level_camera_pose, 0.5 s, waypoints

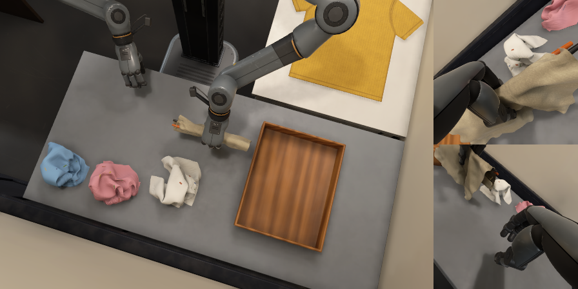R -264 1060 463, 13 98 -13, 5 -14 -99, 32, tips 17 22 124, 26 71 125, 6 71 124, -15 71 121. L -21 1053 241, 2 100 6, 22 -7 97, 10, tips 15 -22 124, 24 -48 124, 6 -47 125, -13 -49 121. Base. Camera 1165, 0 98 20, 100 0 0
R434765366513598487505486401032t500500500i500500500m500500500r500500500 L495763310502600506522493597010t500500500i500500500m500500500r500500500 B500500500

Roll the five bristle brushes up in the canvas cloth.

R434765366513598487505486401033i500501500 L496764310502600506522493597000t503481496i499509496m500504498r500501499
